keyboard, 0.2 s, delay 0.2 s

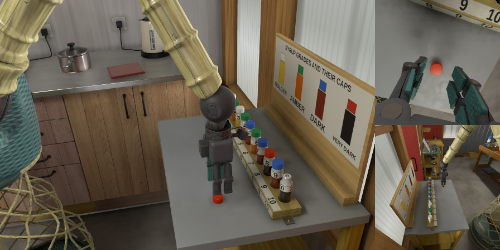R 48 569 702, 0 100 0, 16 0 -99, 50. Base. Camera 1497, -3 49 87, 100 7 0

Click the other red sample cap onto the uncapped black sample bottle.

-
